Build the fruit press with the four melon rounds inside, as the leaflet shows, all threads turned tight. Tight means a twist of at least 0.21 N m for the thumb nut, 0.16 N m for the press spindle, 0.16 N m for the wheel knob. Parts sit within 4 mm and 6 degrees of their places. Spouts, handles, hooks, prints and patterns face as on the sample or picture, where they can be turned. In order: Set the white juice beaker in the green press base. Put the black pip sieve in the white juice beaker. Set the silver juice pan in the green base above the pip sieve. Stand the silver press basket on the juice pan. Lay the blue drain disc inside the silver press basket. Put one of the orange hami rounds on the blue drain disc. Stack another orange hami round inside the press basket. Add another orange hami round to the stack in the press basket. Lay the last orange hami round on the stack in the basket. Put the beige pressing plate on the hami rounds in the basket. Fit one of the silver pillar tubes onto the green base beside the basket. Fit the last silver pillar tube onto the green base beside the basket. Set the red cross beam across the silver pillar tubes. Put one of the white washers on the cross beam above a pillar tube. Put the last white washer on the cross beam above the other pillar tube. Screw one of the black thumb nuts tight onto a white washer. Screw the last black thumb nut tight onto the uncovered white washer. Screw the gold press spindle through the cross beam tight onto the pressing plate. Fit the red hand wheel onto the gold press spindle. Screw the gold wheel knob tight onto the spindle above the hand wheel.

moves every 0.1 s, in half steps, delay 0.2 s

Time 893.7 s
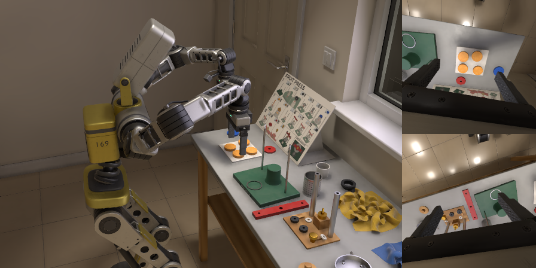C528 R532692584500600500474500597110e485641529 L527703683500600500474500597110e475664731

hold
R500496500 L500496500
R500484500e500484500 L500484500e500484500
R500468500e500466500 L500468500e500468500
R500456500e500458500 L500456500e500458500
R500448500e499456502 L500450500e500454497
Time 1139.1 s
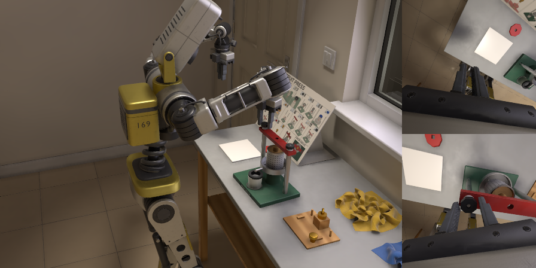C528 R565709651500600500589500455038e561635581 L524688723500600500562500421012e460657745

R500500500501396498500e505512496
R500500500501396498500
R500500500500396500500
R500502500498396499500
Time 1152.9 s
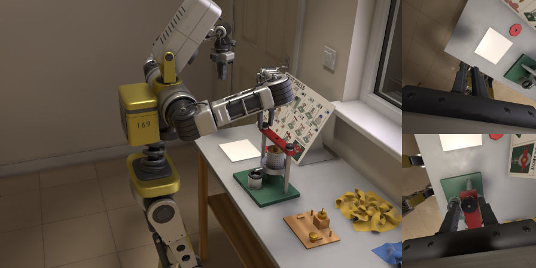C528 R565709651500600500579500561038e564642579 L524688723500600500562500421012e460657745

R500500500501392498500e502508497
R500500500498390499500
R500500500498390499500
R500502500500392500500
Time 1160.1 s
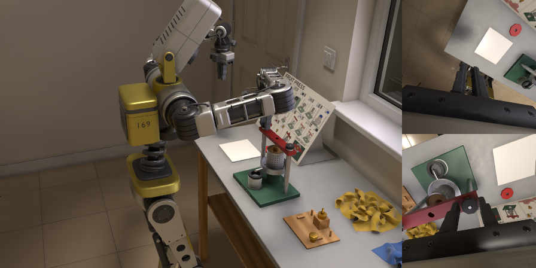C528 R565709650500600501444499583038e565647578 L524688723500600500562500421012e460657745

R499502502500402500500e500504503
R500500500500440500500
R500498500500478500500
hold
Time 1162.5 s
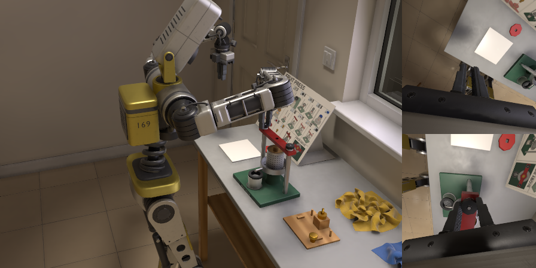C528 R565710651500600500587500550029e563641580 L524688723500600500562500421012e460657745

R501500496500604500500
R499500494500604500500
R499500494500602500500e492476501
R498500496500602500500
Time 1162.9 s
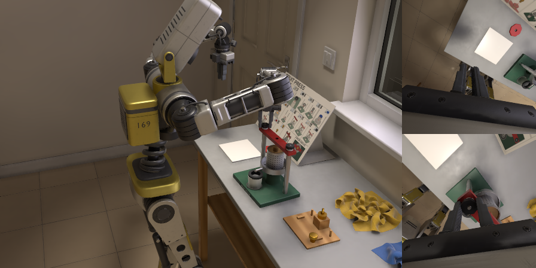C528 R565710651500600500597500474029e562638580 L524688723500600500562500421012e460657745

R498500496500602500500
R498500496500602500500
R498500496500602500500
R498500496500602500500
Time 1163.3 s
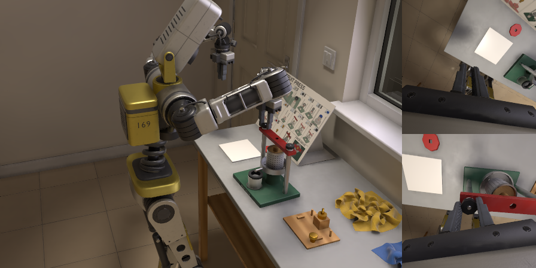C528 R565710651500600500551500414029e560634582 L524688723500600500562500421012e460657745

R497500498500600500500
R497500498500590500500e487476508
R497500498500578500500
R497500498502572501500
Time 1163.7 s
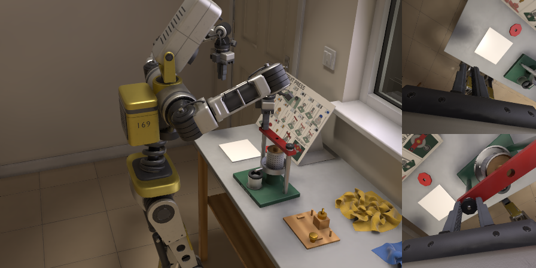C528 R565710651500600500473500404029e558630583 L524688723500600500562500421012e460657745

R497500498502570501500
R496500499502570501500
R496500499500566500500
R497500500500544500500
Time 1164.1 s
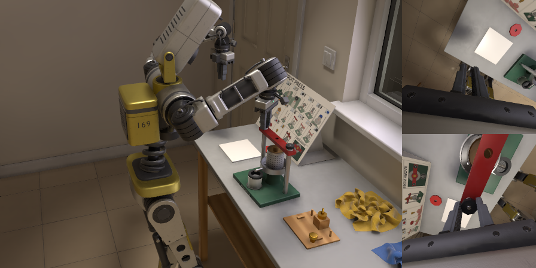C528 R565710651500600500429501430029e556626585 L524688723500600500562500421012e460657745

hold
hold
R498500499502504501510
R498500499502504501509
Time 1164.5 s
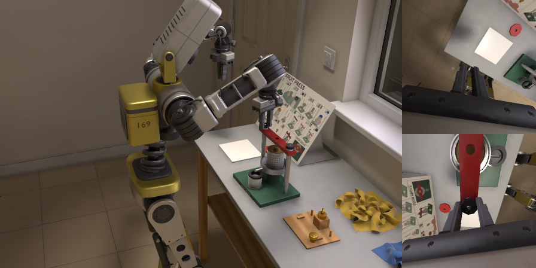C528 R565710651501600500421501439034e555625585 L524688723500600500562500421012e460657745

R500500500500502500500
R500500500
hold
hold
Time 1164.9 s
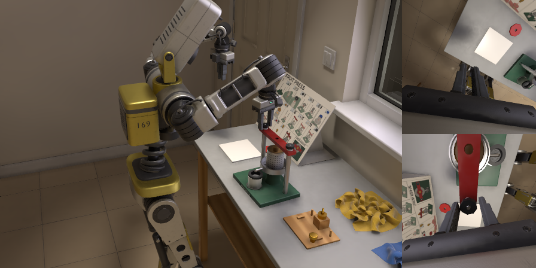C528 R565710650500600500420501440038e555625585 L524688723500600500562500421012e460657745

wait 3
R500482500
R501466498500498500508
R513466489500486500500
R528478475500474500500
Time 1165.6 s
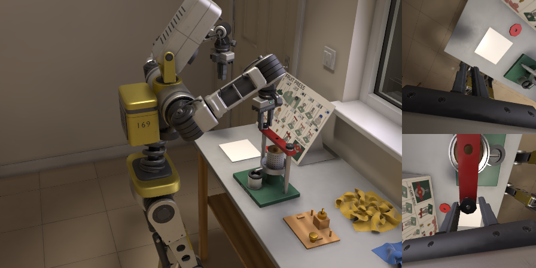C528 R565707650500600500420501439038e555624584 L524688723500600500562500421012e460657745

R550494457500462500500
R566506442500452500500
R577514435500448500500
R579518431498448499500
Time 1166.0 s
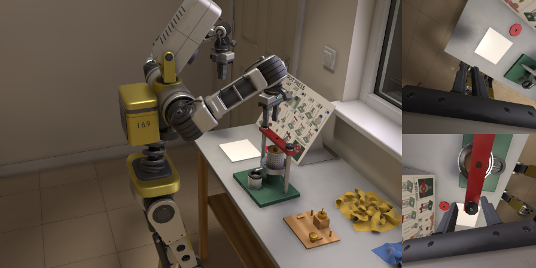C528 R575704642500600501440501420046e558626575 L524688723500600500562500421012e460657745

R577520427498448499500
R572522424500448500500
R564524418500448500500
R556524415498448499500e503522445
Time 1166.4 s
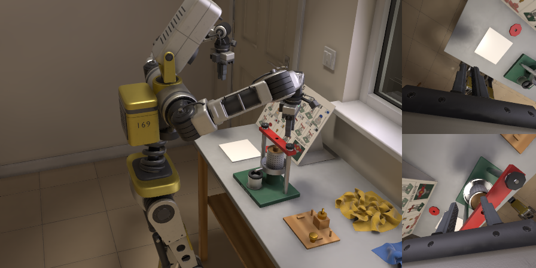C528 R592708626500600501476501403046e562634563 L524688723500600500562500421012e460657745

R550524410498448499500e498518444
R541524406500446500500
R530522401500446500500
R519522398501448498500
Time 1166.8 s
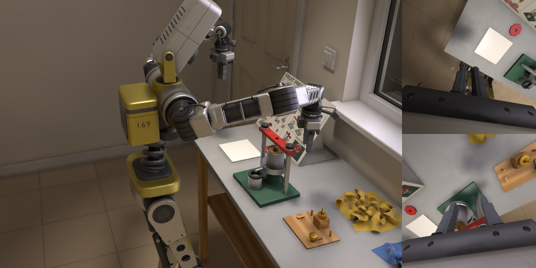C528 R602713609500600500510500400046e562639550 L524688723500600500562500421012e460657745

R512526398500448500500
R508530400498448499500
R507538404498444499500e477536436
R507548409500442500500
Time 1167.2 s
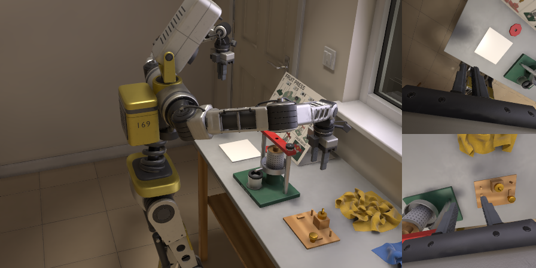C528 R607719583500600500552500415046e558644534 L524688723500600500562500421012e460657745

R505562425500444500500
R504570446498446499500
R502562470498458499500
R501546488500474500500
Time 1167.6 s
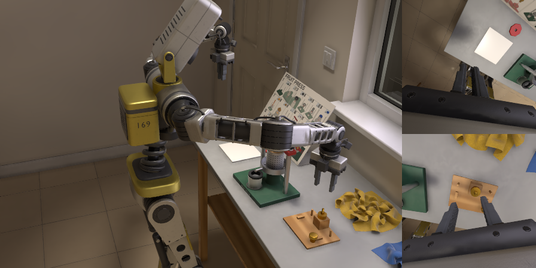C528 R608730568500600501580500440046e555653525 L524688723500600500562500421012e460657745

R501522498500488500500
R500506500
hold
hold
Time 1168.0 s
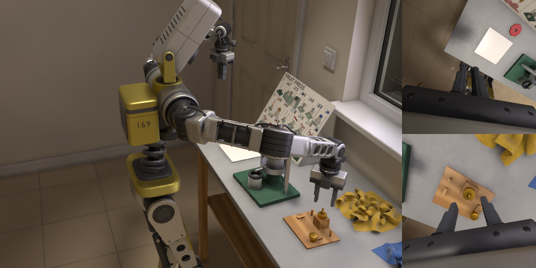C528 R608739565500600500589500455046e555656525 L524688723500600500562500421012e460657745

R500518500500496500500
R500536500500494500500
R500548500500496500500
R500550500
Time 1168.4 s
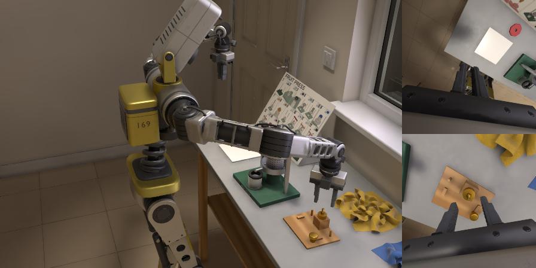C528 R608741565500600500590500456046e556657526 L524688723500600500562500421012e460657745

R499546502
R500536500
R500520500
hold
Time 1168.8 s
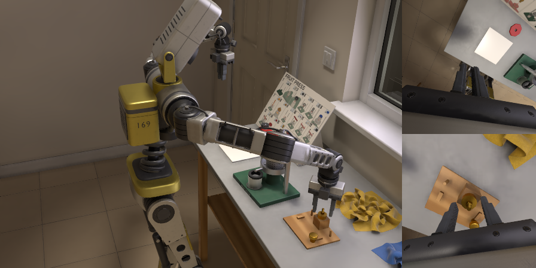C528 R608752565500600500590500457046e557662528 L524688723500600500562500421012e460657745

hold
R500500500500500500460
R500500500500500500460
R500500500500500500466
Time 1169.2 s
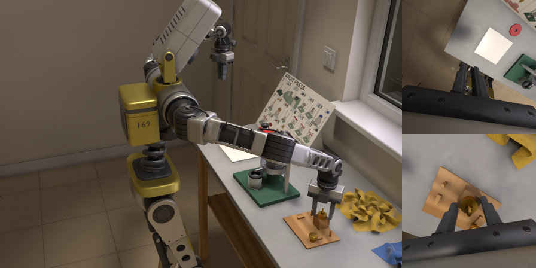C528 R608753565500600500590500457034e557662528 L524688723500600500562500421012e460657745

hold
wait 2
R500480500
R500454500500498500500
R502426501500490500500e487462483
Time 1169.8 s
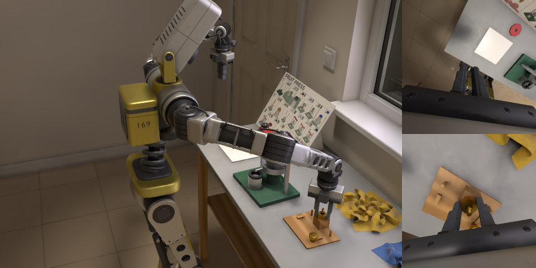C528 R608752565500600500590500457031e557661528 L524688723500600500562500421012e460657745

R499406502500478500500e486454482
R495396511500452500500
R489396519500428500500
R485402531499416502500
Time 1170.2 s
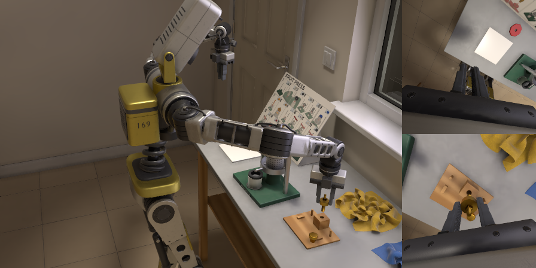C528 R608733566501600500597499476031e554653524 L524688723500600500562500421012e460657745

R481410540499414502500
R474420553500414500500
R470428562500414500500
R467434573500414500500e512468531
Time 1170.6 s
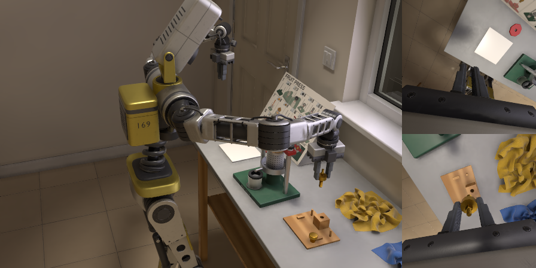C528 R603713575500600500592500540031e553647524 L524688723500600500562500421012e460657745

R463440579500414500500e513466537
R459448584500416500500
R458454588500418500500
R456460592500418500500
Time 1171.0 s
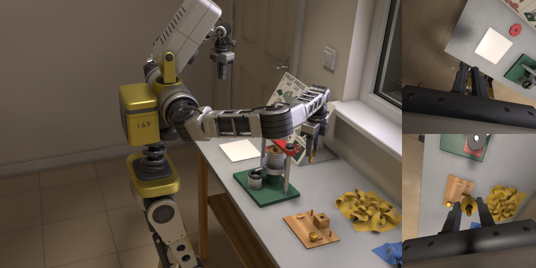C528 R595699592500600500549500587031e556640531 L524688723500600500562500421012e460657745

R455464593500418500500
R456472592500418500500e518480564
R457478590499416502500e515484568
R462488584500414500500e515494565
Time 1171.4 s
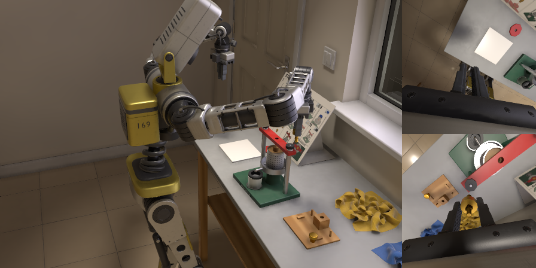C528 R585692612500600500488500599031e560636544 L524688723500600500562500421012e460657745

R465500576502414501500e514504559
R471516561502418501500e511508550
R477532545500424500500e511518540
R487538528500442500500
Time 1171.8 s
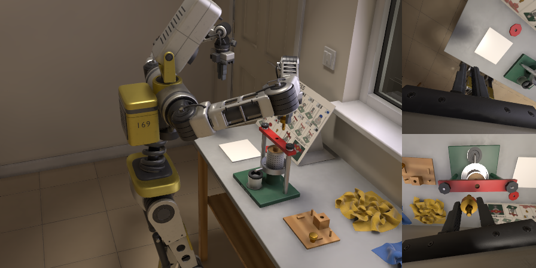C528 R577692629500600500430500571031e563636558 L524688723500600500562500421012e460657745

R495534514500462500500
R498520503501480498500
hold
hold
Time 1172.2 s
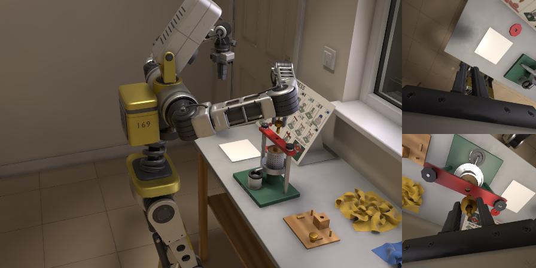C528 R575698633500600500411500546031e564640561 L524688723500600500562500421012e460657745

hold
R497504493
R493508485
R493512485
R497512490
